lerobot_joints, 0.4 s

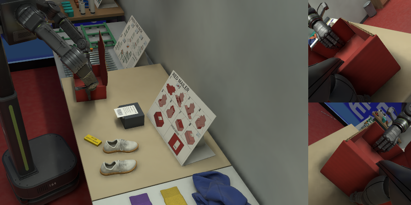R joints 38 71 -98 103 -73 12 109, 297 -265 25, 2 -1 -100, 34 94 0, 9, tips 14 31 106, 17 52 104, 4 53 103, -12 51 101, -24 51 92. L joints 58 14 -109 72 103 -35 -69, 379 -43 18, 4 1 -100, 37 93 2, 12, tips 13 -23 105, 18 -47 103, 4 -48 104, -10 -45 102, -24 -46 91. Torso joints 873. Base. Camera -369 -1810 1241, 47 64 -60, 82 -57 4
{"right_j1.pos": 38.1, "right_j2.pos": 70.6, "right_j3.pos": -97.9, "right_j4.pos": 102.7, "right_j5.pos": -73.4, "right_j6.pos": 11.7, "right_j7.pos": 108.5, "right_grip.pos": 11, "right_thumb_x.pos": 13.8, "right_thumb_y.pos": 30.6, "right_thumb_z.pos": 105.8, "right_index_x.pos": 17.2, "right_index_y.pos": 51.7, "right_index_z.pos": 104.1, "right_middle_x.pos": 4.5, "right_middle_y.pos": 52.9, "right_middle_z.pos": 103.0, "right_ring_x.pos": -11.9, "right_ring_y.pos": 51.1, "right_ring_z.pos": 101.2, "right_little_x.pos": -24.1, "right_little_y.pos": 50.7, "right_little_z.pos": 91.6, "left_j1.pos": 57.6, "left_j2.pos": 14.0, "left_j3.pos": -108.7, "left_j4.pos": 72.3, "left_j5.pos": 103.0, "left_j6.pos": -34.7, "left_j7.pos": -69.1, "left_grip.pos": 15, "left_thumb_x.pos": 13.1, "left_thumb_y.pos": -22.9, "left_thumb_z.pos": 104.5, "left_index_x.pos": 17.7, "left_index_y.pos": -46.8, "left_index_z.pos": 103.5, "left_middle_x.pos": 3.7, "left_middle_y.pos": -47.9, "left_middle_z.pos": 104.0, "left_ring_x.pos": -10.3, "left_ring_y.pos": -44.7, "left_ring_z.pos": 102.1, "left_little_x.pos": -24.1, "left_little_y.pos": -46.2, "left_little_z.pos": 91.4, "t1.pos": 872.7, "forward.pos": 0.0, "left.pos": 0.0, "turn_left.pos": 0.0}

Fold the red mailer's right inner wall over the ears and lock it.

{"right_j1.pos": 35.4, "right_j2.pos": 69.4, "right_j3.pos": -95.5, "right_j4.pos": 100.5, "right_j5.pos": -67.3, "right_j6.pos": 12.3, "right_j7.pos": 102.8, "right_grip.pos": 0, "right_thumb_x.pos": 13.7, "right_thumb_y.pos": 46.1, "right_thumb_z.pos": 100.9, "right_index_x.pos": 17.2, "right_index_y.pos": 53.2, "right_index_z.pos": 104.4, "right_middle_x.pos": 3.1, "right_middle_y.pos": 56.5, "right_middle_z.pos": 104.2, "right_ring_x.pos": -10.3, "right_ring_y.pos": 51.8, "right_ring_z.pos": 102.2, "right_little_x.pos": -23.0, "right_little_y.pos": 53.8, "right_little_z.pos": 91.6, "left_j1.pos": 55.2, "left_j2.pos": 13.7, "left_j3.pos": -106.8, "left_j4.pos": 68.8, "left_j5.pos": 106.1, "left_j6.pos": -36.4, "left_j7.pos": -73.3, "left_grip.pos": 0, "left_thumb_x.pos": 13.9, "left_thumb_y.pos": -33.6, "left_thumb_z.pos": 101.5, "left_index_x.pos": 17.5, "left_index_y.pos": -47.2, "left_index_z.pos": 103.7, "left_middle_x.pos": 3.8, "left_middle_y.pos": -48.4, "left_middle_z.pos": 104.4, "left_ring_x.pos": -10.3, "left_ring_y.pos": -45.3, "left_ring_z.pos": 102.1, "left_little_x.pos": -23.1, "left_little_y.pos": -46.6, "left_little_z.pos": 91.4, "t1.pos": 870.3, "forward.pos": -0.2, "left.pos": -0.1, "turn_left.pos": 0.0}
